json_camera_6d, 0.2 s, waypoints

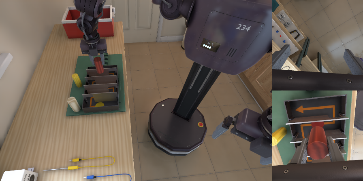R -192 -144 745, -1 59 80, 100 -7 6, 37. L 269 146 383, 0 59 80, 84 43 -31, 110. Base. Camera 1500, 1 -59 -80
{"right": {"position": [-0.192, -0.144, 0.745], "rotation": [-0.094, -0.802, 0.590, 0.996, -0.070, 0.063], "gripper": 0.037}, "left": {"position": [0.269, 0.146, 0.383], "rotation": [0.536, -0.678, 0.503, 0.844, 0.433, -0.315], "gripper": 0.110}, "base": [0.000, 0.000, 0.000]}

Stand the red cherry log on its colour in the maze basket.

{"right": {"position": [-0.193, -0.128, 0.767], "rotation": [-0.094, -0.802, 0.590, 0.996, -0.071, 0.062], "gripper": 0.027}, "left": {"position": [0.269, 0.146, 0.383], "rotation": [0.535, -0.679, 0.503, 0.845, 0.434, -0.314], "gripper": 0.110}, "base": [0.000, 0.000, 0.000]}
